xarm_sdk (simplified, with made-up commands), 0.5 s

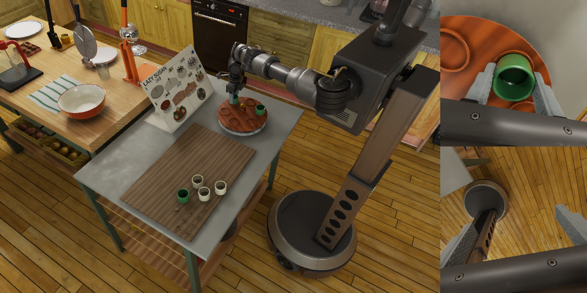R 323 -417 500, 0 0 -100, 0 -100 0, 110. L 631 72 78, 0 0 -100, 27 -96 0, 49. Base. Camera -201 1068 1138, 46 -49 -75, -73 -68 0
right.set_servo_cartesian([323.5, -417.5, 499.8, -179.9, 0.0, 0.0])
right.set_gripper_position(850)
left.set_servo_cartesian([631.1, 72.3, 77.5, -179.8, -0.1, 15.7])
left.set_gripper_position(379)
base.move(0.0, 0.0, 0.0)

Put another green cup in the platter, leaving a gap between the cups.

right.set_servo_cartesian([323.4, -417.1, 499.9, -180.0, 0.0, 0.0])
left.set_servo_cartesian([630.5, 72.9, 73.4, -179.8, -0.1, 15.7])
left.set_gripper_position(472)
